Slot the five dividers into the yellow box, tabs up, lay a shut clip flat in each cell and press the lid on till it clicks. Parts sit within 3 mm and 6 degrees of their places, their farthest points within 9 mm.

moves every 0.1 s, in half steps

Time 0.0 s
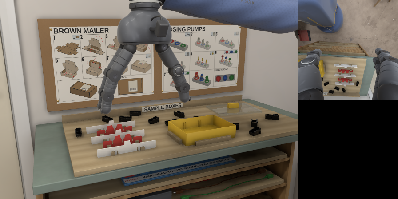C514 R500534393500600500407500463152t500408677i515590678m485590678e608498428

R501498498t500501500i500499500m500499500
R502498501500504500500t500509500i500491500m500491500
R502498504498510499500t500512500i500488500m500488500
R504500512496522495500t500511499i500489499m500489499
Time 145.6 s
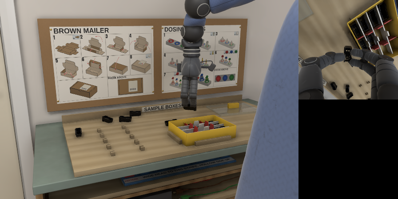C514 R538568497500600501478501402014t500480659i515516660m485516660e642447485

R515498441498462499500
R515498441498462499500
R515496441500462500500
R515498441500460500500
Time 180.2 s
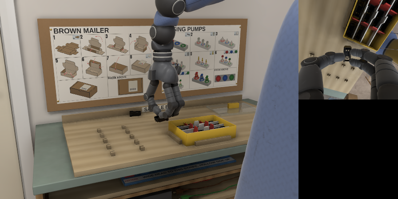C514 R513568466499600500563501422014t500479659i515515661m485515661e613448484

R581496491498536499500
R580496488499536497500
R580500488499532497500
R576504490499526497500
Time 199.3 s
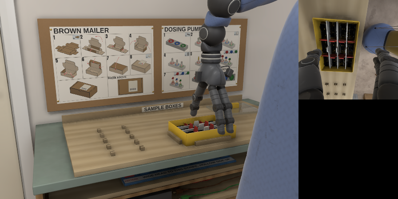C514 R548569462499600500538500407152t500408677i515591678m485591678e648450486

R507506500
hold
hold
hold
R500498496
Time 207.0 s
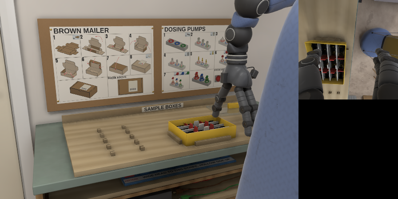C514 R567570460500600500538500407152t500408677i515591678m485591678e667453483

R499498497
hold
hold
R498500496
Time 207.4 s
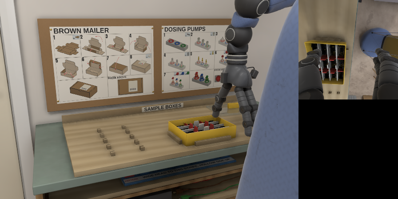C514 R567570460500600500538500407152t500408677i515591678m485591678e668453483

R496504495
R496506495
R498508496
R499510497
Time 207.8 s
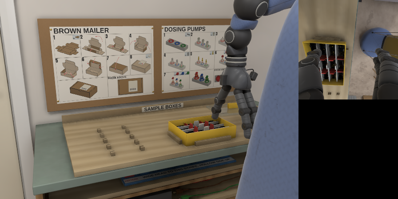C514 R566572459500600500538500407152t500408677i515591678m485591678e667454484

R499510497
R499510497
R499508497501500498500
R499508497
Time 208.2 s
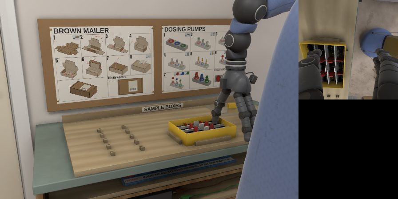C514 R566574459500600500538500407152t500408677i515591678m485591678e665455485

R499510497
R499510497
R499508497
R499506497
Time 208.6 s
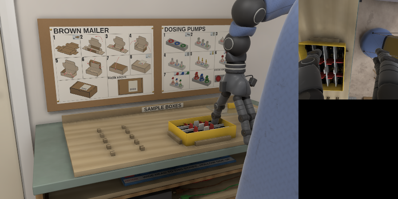C514 R566577459500600500538500407152t500408677i515591678m485591678e664456486

hold
R498500496
R494500494
R494500494
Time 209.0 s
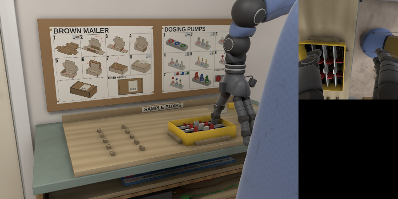C514 R566577459500600501538501407152t500408676i515591678m485591678e664456487

R496498495
hold
hold
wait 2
R499496497
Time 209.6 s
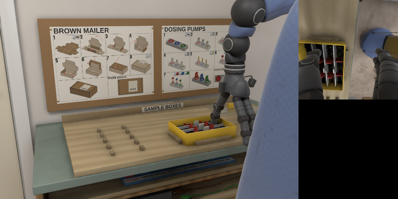C514 R565577459500600501538501407152t500407676i515591678m485591678e663456487

R499490497
R498482499e510492492
R498474499
R497468498
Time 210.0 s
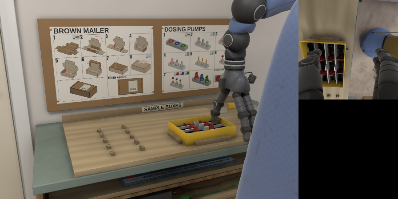C514 R565573459500600500538500407152t500408677i515591678m485591678e664454485

R490468501
R469472512
R445478525
R421486536e437492511
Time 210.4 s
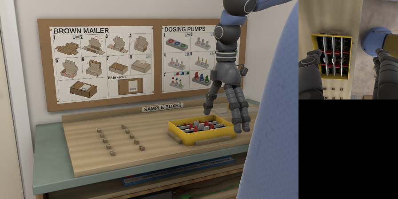C514 R557568463500600500538500407152t500408677i515591678m485591678e660451485

R408492542e426494513
R408494542e426498513
R418494539e433500510
R439496526501500503500e454502507
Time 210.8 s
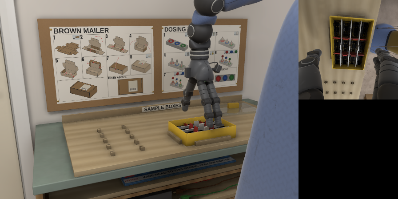C514 R540567472501600500538499407152t500408677i515591678m485591678e643450487

R462496516
R484496507
R494496501
hold
hold
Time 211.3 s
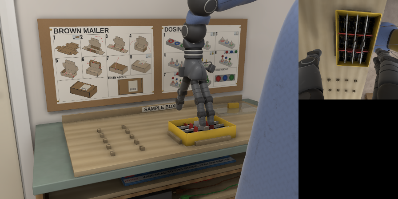C514 R536567474500600500538500407152t500408677i515591678m485591678e640450487

R501498487
R503500472
R510500450
R512500430
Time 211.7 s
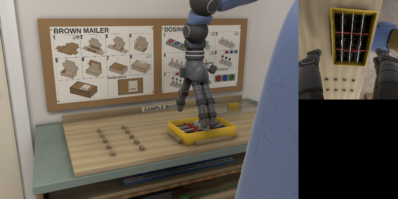C514 R537567469500600500538500407152t500408677i515591678m485591678e640450487

R516500413e496492495
R517500403e491488492
R520500399e488490493
R520502402498500499500e484492495
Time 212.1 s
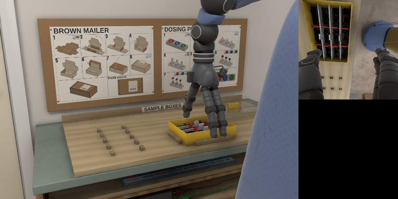C514 R541568450499600501538501407152t500408677i515591678m485591678e637447485

R518502413e483494497
R514502424e483496497
R508506449
R503510472
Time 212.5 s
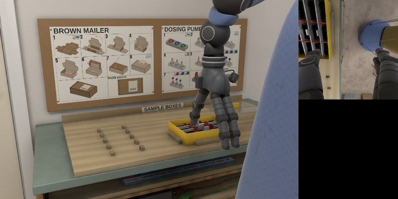C514 R544569435500600501538501407152t500408677i515591678m485591678e633444484

R500506488
hold
R499498497
hold
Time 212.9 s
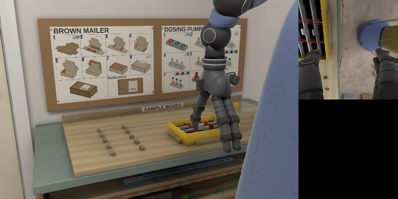C514 R544570433500600500538500407152t500408677i515591678m485591678e632445484

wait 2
R497500498
R495502497
R493506496
R496508495
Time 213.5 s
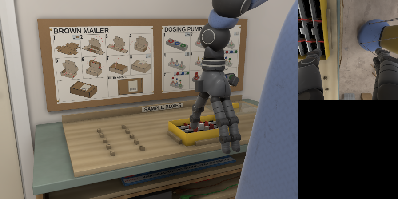C514 R544571433500600500538500407152t500408677i515591678m485591678e631446485

R498510496
R499510497
R499510497
R499510497
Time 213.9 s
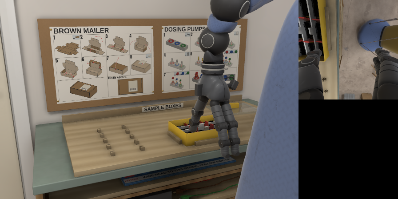C514 R543573433500600500538500407152t500408677i515591678m485591678e629447486

R499510497
R499510497
R499510497
R499508497
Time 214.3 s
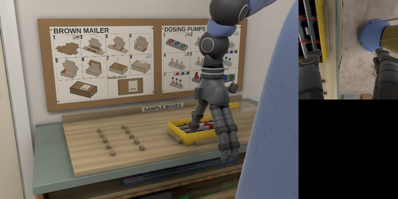C514 R543576433500600500538500407152t500408677i515591678m485591678e628449487

R499504497
R499502497
R498500499
R497500498
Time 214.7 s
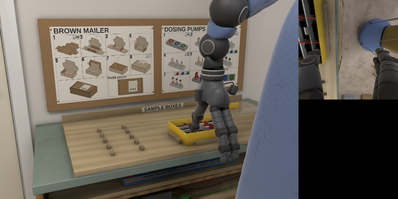C514 R543577433500600500538501407152t500408677i515591678m485591678e628450487

R495500497
hold
hold
hold
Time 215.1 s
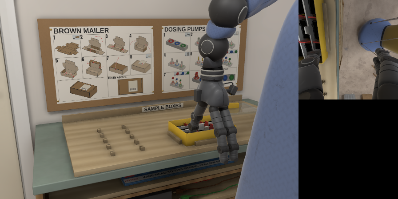C514 R543577433500600501538501407152t500408676i515591678m485591678e627450487

R499494497
R499490497e509494496
R498482499
R498474499
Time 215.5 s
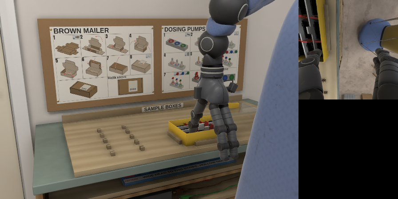C514 R543574433500600500538500407152t500408677i515591678m485591678e628448486

R498470499
R493470500
R476474513
R454478528
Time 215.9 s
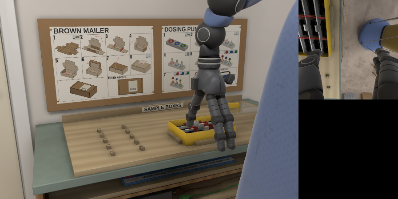C514 R540569435500600500538500407152t500408677i515591678m485591678e629445484

R433484544e469500497
R421490552e456502499
R421494552e453504500
R429496548e457508502
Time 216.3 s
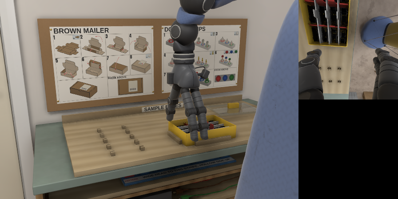C514 R526567445500600499538499407152t500408677i515591678m485591678e621445484

R449496534e469506500
R467496520
hold
R496498500
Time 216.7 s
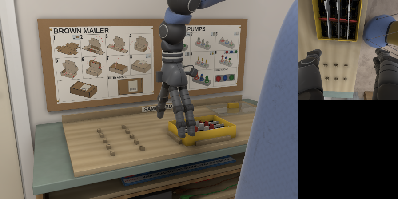C514 R518567451500600500538500407152t500408677i515591678m485591678e616446483

hold
hold
R506498509t500508500i500491500m500491500
R517498522t500512500i500488500m500487500
R535498543t500511499i500490499
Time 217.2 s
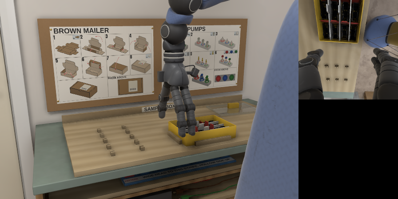C514 R519567452500600500538500407149t500413677i515585679m485585679e618446484

R549498561t500509499i500490499m500490499
R562498575500504500500t500507500i500489500m500490500e581512510
R566500580t500506500i500488500m500489500e585510507
R566498583501504498500t500506500i500488500m500489500e583512506
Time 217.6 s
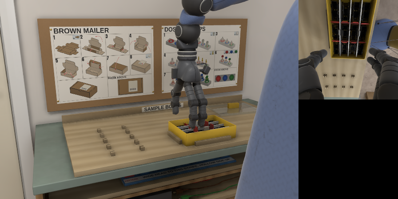C514 R532567468500600499536499407120t500426677i515569678m485569678e634449486

R568498584503504499500t500507500i500489500m500489500e580516504
R568498584503504499500t500507500i500488500m500489500e579518501
R568498584503504499500t500508500i500488500m500489500e574518498
R566498583501504498500t500509500i500488500m500489500e569518498
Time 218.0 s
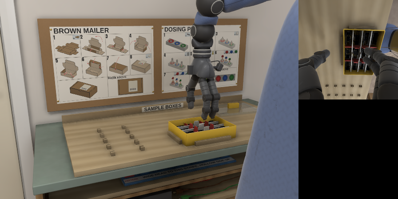C514 R545567484499600500534500406101t500433677i515556678m485558678e651452487

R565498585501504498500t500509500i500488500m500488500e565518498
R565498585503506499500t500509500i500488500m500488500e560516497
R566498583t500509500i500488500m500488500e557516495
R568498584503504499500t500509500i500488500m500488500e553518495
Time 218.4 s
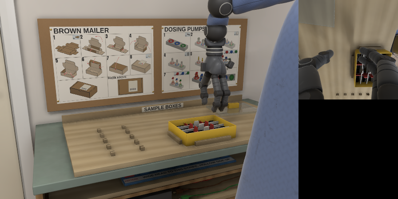C514 R561568504499600500531500405073t500446677i515540678m485542678e665455486

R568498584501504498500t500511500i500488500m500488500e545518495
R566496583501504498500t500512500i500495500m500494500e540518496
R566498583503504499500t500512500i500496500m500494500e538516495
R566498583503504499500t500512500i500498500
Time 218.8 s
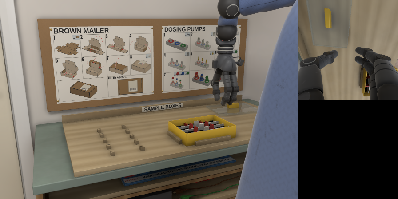C514 R574568520500600499529499404051t500458677i515531678m485532678e675458484

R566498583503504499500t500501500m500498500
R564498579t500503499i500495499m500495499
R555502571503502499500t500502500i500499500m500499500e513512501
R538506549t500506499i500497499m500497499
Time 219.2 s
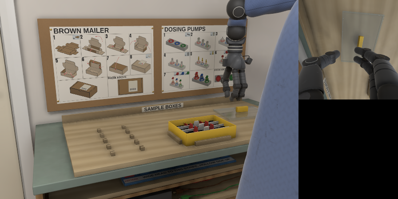C514 R589569539499600499526499404040t500465676i515527678m485527678e680461484

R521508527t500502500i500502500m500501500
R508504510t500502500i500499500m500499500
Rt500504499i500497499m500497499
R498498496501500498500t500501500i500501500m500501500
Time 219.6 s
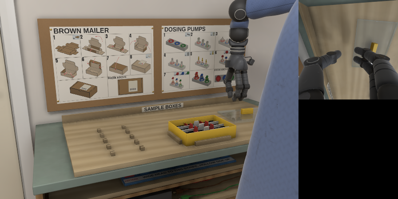C514 R592570543499600500526500403035t500469676i515526677m485526678e681462484

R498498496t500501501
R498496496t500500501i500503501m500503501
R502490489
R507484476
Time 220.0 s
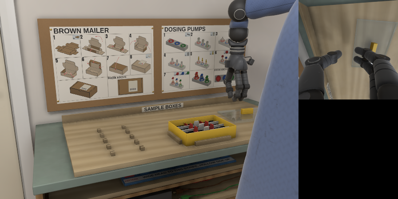C514 R592570543500600500526500403036t500470677i515528678m485528678e681462484

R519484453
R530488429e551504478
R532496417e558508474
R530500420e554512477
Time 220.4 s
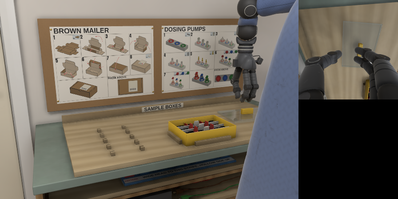C514 R598568530500600501526501403036t500470677i515528678m485528678e691462479

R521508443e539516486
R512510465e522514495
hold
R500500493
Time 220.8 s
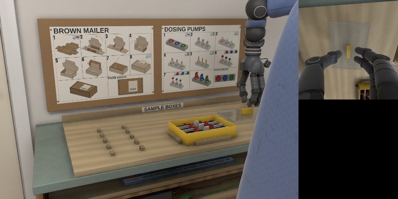C514 R601570522500600500526500403036t500470677i515528678m485528678e697464477

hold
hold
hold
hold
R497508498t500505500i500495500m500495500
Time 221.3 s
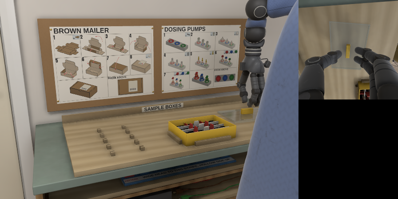C514 R601570522500600500526500403036t500470677i515528678m485528678e697464476

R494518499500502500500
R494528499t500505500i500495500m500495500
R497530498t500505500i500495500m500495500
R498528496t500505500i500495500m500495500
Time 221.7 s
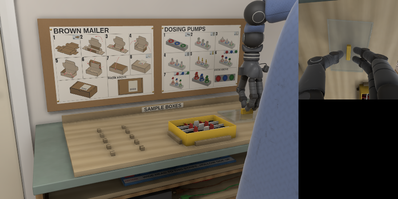C514 R600575522500600500525500403026t500475677i515523678m485523678e696467478

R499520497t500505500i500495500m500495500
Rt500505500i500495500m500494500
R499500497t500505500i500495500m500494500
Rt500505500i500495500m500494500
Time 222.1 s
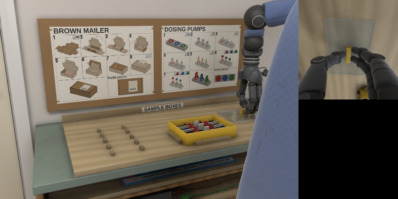C514 R600579522500600500525500403012t500482677i515517678m485517679e696468479

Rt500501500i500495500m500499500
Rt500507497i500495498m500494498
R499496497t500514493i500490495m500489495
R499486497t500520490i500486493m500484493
